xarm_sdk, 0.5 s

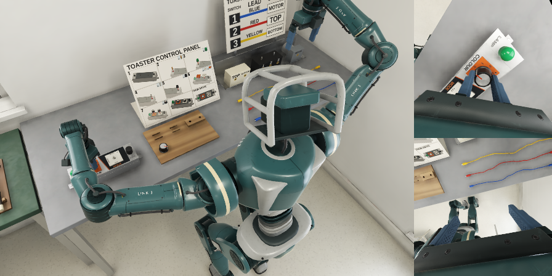R 336 -344 431, 0 0 -100, 0 -100 0, 110. L 450 519 85, 0 0 -100, 85 52 0, 36. Base. Camera -277 458 1016, 52 -34 -78, -51 -86 4
right.set_servo_cartesian([335.7, -343.8, 430.9, -180.0, 0.0, 0.0])
right.set_gripper_position(850)
left.set_servo_cartesian([449.7, 518.8, 84.9, 179.7, 0.0, 121.6])
left.set_gripper_position(276)
base.move(0.0, 0.0, 0.0)

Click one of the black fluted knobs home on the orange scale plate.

right.set_servo_cartesian([335.8, -343.8, 430.9, -180.0, 0.0, 0.0])
left.set_servo_cartesian([449.3, 518.9, 82.9, 179.5, 0.0, 121.6])
left.set_gripper_position(5)
base.move(-0.1, 0.1, 0.0)
